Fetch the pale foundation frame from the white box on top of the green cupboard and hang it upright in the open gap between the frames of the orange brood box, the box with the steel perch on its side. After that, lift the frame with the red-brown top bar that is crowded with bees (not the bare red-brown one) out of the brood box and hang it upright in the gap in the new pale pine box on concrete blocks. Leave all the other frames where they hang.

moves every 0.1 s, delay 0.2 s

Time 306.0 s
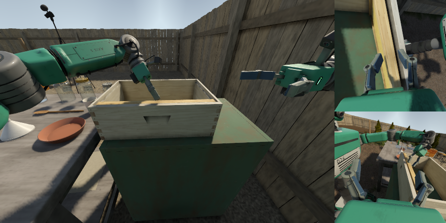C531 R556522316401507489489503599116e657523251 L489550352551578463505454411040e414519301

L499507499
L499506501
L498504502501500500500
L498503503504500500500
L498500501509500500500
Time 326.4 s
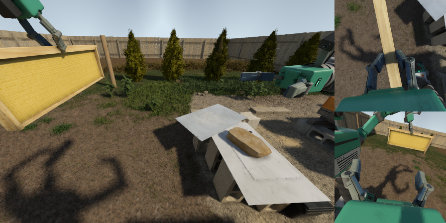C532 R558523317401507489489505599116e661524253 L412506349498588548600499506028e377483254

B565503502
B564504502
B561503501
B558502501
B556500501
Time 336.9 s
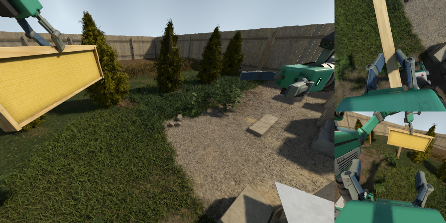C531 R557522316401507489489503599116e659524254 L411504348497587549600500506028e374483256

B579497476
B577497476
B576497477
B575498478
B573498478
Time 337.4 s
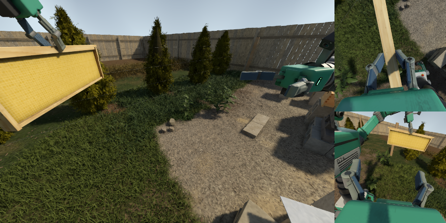C531 R557522316401507489489504599116e658524254 L411504348497587549600500506028e373483256

B570498479
B567498480
B563498481
B560498482
B556498483
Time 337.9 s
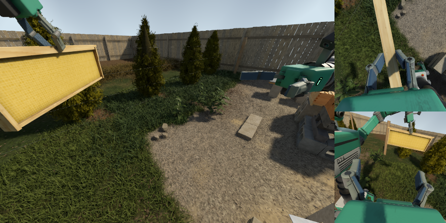C531 R557522316401507489489504599116e658524253 L411504348497587549600500506028e373483254

B551498484
B546499486
B541499488
B536499489
B531499490
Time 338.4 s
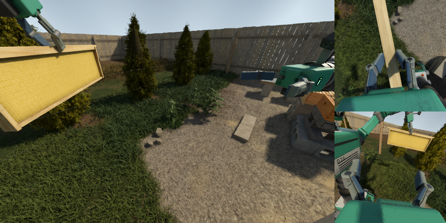C531 R557522316401507489489504599116e658524252 L411504348497587549600500506028e373483253

B525500492
B518500495
B512500497
B506500498
B504500496
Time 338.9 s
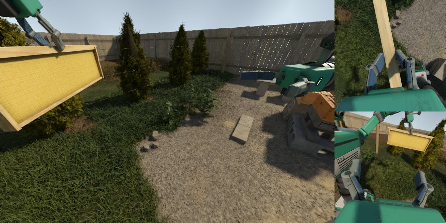C532 R557522316401507489489504599116e658524251 L411504347497587549600500506028e373483251

B507501490
B513502481
B520503471
B527504461
B534505452
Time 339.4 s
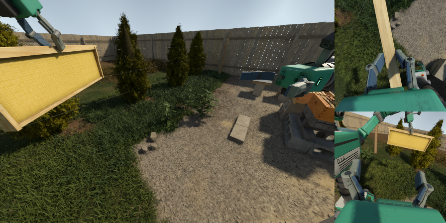C531 R557522316401507489489503599116e658524251 L411504348497587549600500506028e373484254

B540505443
B545505436
B550505429
B553506424
B556506420
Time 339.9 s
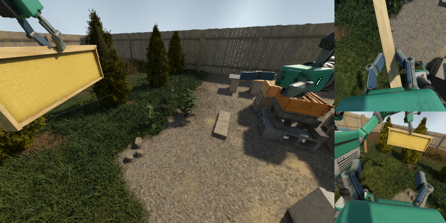C531 R557522317401507489489503599116e658524250 L411504348497587549600500506028e374483257

B558506416
B560506415
B560506414
B559506415
B558505416
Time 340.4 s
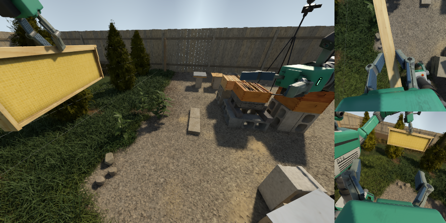C531 R557522316401507489489503599116e659524250 L411504348497587549600500506028e374483258

B556505419
B553505424
B549506430
B545506436
B539505444
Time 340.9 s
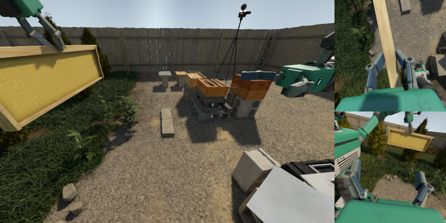C531 R557522316401507489489504599116e659524250 L412504348497587549600500506028e374483256

B533504452
L501497497 B527503461
B520503470
B513502481
B506501491
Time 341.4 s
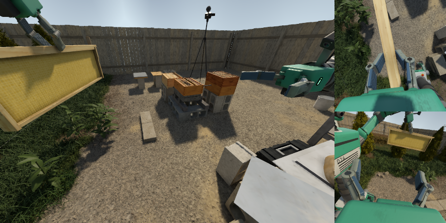C531 R557522316401507489489504599116e658524251 L411504348497587549600500506028e373483252

B504501497
B506502497
B513503495
B519505493
B526506490
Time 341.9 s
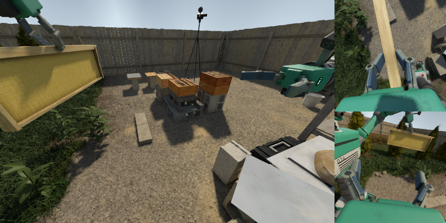C531 R557522316401507489489503599116e657524253 L411503348497587549600500506028e372483253

B531507488
B537508486
B543509484
B548510481
B552511479
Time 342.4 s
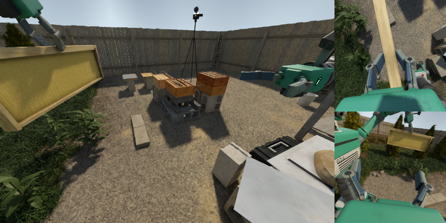C531 R557522317401507489489503599116e657524254 L411504348497587549600500506028e372484255

B557513478
B561513476
B564514475
B567514473
B570515472
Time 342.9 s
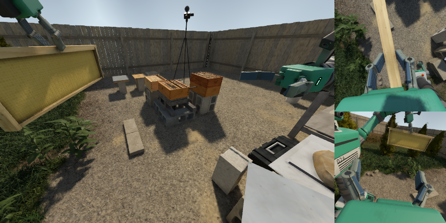C531 R557522317401507489489503599116e657524254 L411504348497587549600500506028e372483256

B573515472
B575515471
B576516470
B576516470
B576516471
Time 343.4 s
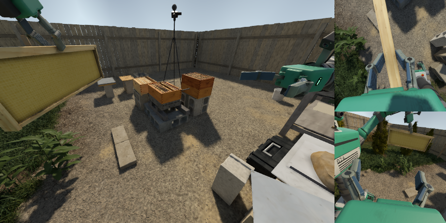C531 R557522316401507489489503599116e657524254 L411504348497587549600500506028e372483256

B576515470
B575515470
B574516471
B572516472
B569515473
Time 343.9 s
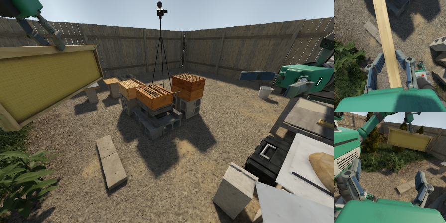C531 R557522316401507489489503599116e657524254 L411504348497587549600500506028e372483256

B567514474
B564513475
B560512476
B555512478
B551511480
